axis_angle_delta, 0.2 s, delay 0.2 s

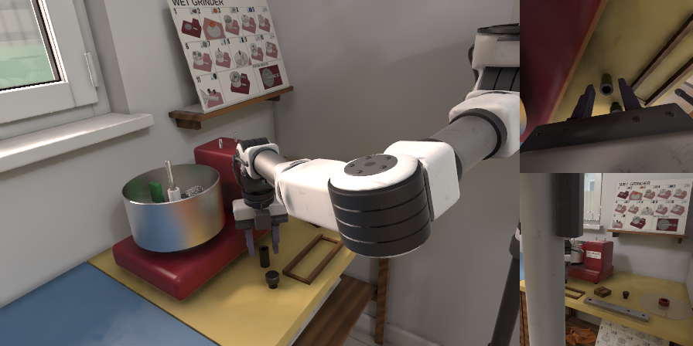R 673 24 44, 0 0 -100, -90 -43 0, 43. Base. Camera 447 638 498, 31 -87 -38, -95 -30 -8

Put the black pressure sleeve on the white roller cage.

position: 0.0 0.0 -0.6; rotation: 0.45 -0.84 -0.31 0.1; gripper: 0.3
base: 0.0 0.0 0.0
